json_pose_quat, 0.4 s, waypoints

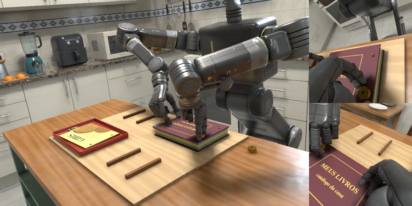R 431 -2 56, -13 45 -88, 96 28 1, 31, tips 17 15 124, 16 78 125, 6 44 72, -10 40 64, -21 39 58. L 482 167 60, 0 1 -100, 83 56 1, 31, tips 15 -24 124, 24 -70 125, 7 -69 125, -10 -43 60, -22 -40 54. Base. Camera 1058 671 395, -61 -74 -29, -75 65 -12
{"right": {"position": [0.431, -0.002, 0.056], "rotation": [0.193, -0.581, -0.777, -0.148], "gripper": 0.031, "thumb": [0.017, 0.015, 0.124], "index": [0.016, 0.078, 0.125], "middle": [0.006, 0.044, 0.072], "ring": [-0.010, 0.040, 0.064], "little": [-0.021, 0.039, 0.058]}, "left": {"position": [0.482, 0.167, 0.060], "rotation": [0.001, -0.470, -0.882, -0.005], "gripper": 0.031, "thumb": [0.015, -0.024, 0.124], "index": [0.024, -0.070, 0.125], "middle": [0.007, -0.069, 0.125], "ring": [-0.010, -0.043, 0.060], "little": [-0.022, -0.040, 0.054]}, "base": [0.000, 0.000, 0.000]}

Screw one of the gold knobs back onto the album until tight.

{"right": {"position": [0.430, -0.002, 0.052], "rotation": [0.193, -0.583, -0.776, -0.146], "gripper": 0.032, "thumb": [0.015, 0.015, 0.124], "index": [0.015, 0.079, 0.126], "middle": [0.006, 0.044, 0.071]}, "left": {"position": [0.482, 0.168, 0.060], "rotation": [0.001, -0.044, -0.999, -0.003], "index": [0.023, -0.070, 0.125], "ring": [-0.010, -0.040, 0.065], "little": [-0.021, -0.040, 0.059]}}
